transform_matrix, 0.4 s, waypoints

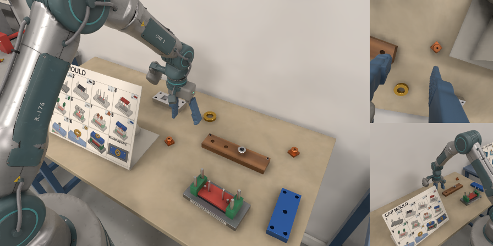R 579 163 116, -4 10 -99, -35 93 11, 75. Base. Camera 154 -426 758, 45 57 -69, 75 -66 -6
matrix: -0.934 -0.354 -0.038 0.579 -0.356 0.929 0.098 0.163 0.000 0.105 -0.994 0.116; gripper: 0.075
base: 0.000 0.000 0.000

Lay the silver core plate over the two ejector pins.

matrix: -0.689 -0.720 -0.078 0.601 -0.724 0.685 0.075 0.222 0.000 0.109 -0.994 0.105
